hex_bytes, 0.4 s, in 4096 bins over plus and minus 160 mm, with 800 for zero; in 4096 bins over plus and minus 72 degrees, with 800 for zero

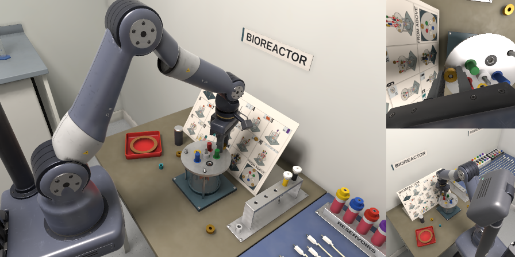R 111 617 723, -1 100 0, -55 0 -84, 26. Base. Camera 772, 1 60 80, 100 -2 0

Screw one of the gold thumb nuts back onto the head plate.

7FD80680B801803AABA08800800800
